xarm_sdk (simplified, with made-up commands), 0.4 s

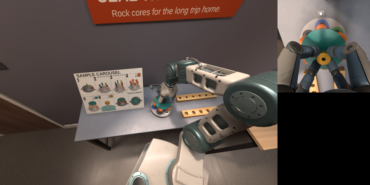R 390 237 130, 1 0 -100, 98 -22 1, 24, tips 0 -22 156, 22 0 157, 0 21 157, -22 0 157. Base. Head 31 55. Camera 2 200 714, 49 29 -82, 51 -86 0
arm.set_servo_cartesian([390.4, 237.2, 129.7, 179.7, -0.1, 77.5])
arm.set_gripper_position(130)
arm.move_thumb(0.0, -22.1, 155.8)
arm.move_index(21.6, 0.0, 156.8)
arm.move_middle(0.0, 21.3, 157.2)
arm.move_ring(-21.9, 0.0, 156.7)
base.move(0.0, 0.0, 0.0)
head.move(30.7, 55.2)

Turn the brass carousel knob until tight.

arm.set_servo_cartesian([390.3, 237.3, 129.5, 180.1, -0.2, 27.4])
arm.set_gripper_position(51)
arm.move_thumb(0.0, -3.1, 145.3)
arm.move_index(-9.0, 0.0, 137.7)
arm.move_middle(0.0, -10.4, 137.1)
arm.move_ring(8.5, 0.0, 137.8)
base.move(0.0, 0.1, 0.0)
